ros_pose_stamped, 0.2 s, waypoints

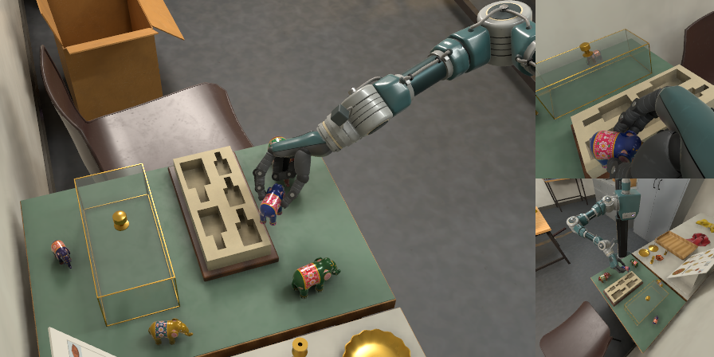R 608 -165 103, 24 69 -68, 94 -34 -1, 26, tips 15 27 124, 24 67 125, 6 68 125, -10 42 56, -22 42 51. Base. Camera 535 675 1079, 7 -67 -74, -99 -10 0
pose: {position: {x: 0.6083, y: -0.1651, z: 0.1028}, orientation: {x: -0.751, y: -0.526, z: -0.325, w: 0.232}}
gripper: {position: 0.0256}
thumb: {thumb_x: 0.0150, thumb_y: 0.0272, thumb_z: 0.1238}
index: {index_x: 0.0238, index_y: 0.0673, index_z: 0.1253}
middle: {middle_x: 0.0064, middle_y: 0.0681, middle_z: 0.1249}
ring: {ring_x: -0.0104, ring_y: 0.0425, ring_z: 0.0560}
little: {little_x: -0.0220, little_y: 0.0417, little_z: 0.0514}
base: {forward: 0.0000, left: 0.0000, turn_left: 0.000}

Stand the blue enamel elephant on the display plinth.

pose: {position: {x: 0.6175, y: -0.1609, z: 0.1052}, orientation: {x: -0.707, y: -0.580, z: -0.313, w: 0.258}}
gripper: {position: 0.0111}
thumb: {thumb_x: 0.0156, thumb_y: 0.0390, thumb_z: 0.1207}
index: {index_x: 0.0224, index_y: 0.0617, index_z: 0.1238}
middle: {middle_x: 0.0061, middle_y: 0.0611, middle_z: 0.1227}
ring: {ring_x: -0.0106, ring_y: 0.0427, ring_z: 0.0556}
little: {little_x: -0.0213, little_y: 0.0408, little_z: 0.0522}
base: {forward: 0.0001, left: -0.0001, turn_left: 0.000}
